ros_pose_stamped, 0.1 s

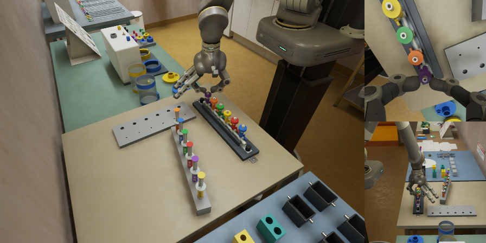R 421 39 102, 0 0 -100, 95 -31 0, 14, tips 0 -20 157, 30 124 158, 0 17 159, -30 124 157. Base. Camera 727 634 599, -22 -68 -70, -94 34 -4
pose: {position: {x: 0.4210, y: 0.0394, z: 0.1025}, orientation: {x: -0.809, y: -0.588, z: 0.002, w: 0.001}}
gripper: {position: 0.0139}
thumb: {thumb_x: 0.0000, thumb_y: -0.0204, thumb_z: 0.1574}
index: {index_x: 0.0303, index_y: 0.1238, index_z: 0.1576}
middle: {middle_x: 0.0000, middle_y: 0.0168, middle_z: 0.1588}
ring: {ring_x: -0.0303, ring_y: 0.1240, ring_z: 0.1574}
base: {forward: 0.0000, left: 0.0000, turn_left: 0.000}

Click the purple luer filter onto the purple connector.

pose: {position: {x: 0.4211, y: 0.0395, z: 0.1016}, orientation: {x: -0.809, y: -0.588, z: 0.002, w: 0.000}}
gripper: {position: 0.0117}
thumb: {thumb_x: 0.0000, thumb_y: -0.0189, thumb_z: 0.1578}
index: {index_x: 0.0303, index_y: 0.1253, index_z: 0.1570}
middle: {middle_x: 0.0000, middle_y: 0.0158, middle_z: 0.1605}
ring: {ring_x: -0.0303, ring_y: 0.1255, ring_z: 0.1568}
base: {forward: 0.0001, left: 0.0000, turn_left: 0.000}
